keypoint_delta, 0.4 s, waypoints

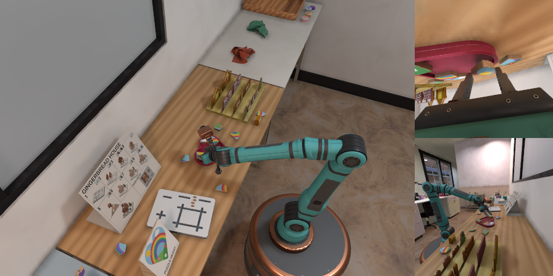R -9 1402 1134, -47 66 59, -78 0 -62, 50. Base. Camera 1453, 1 75 66, 100 -1 0

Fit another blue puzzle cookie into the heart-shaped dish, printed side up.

R500511501496500497503500502 B500500500
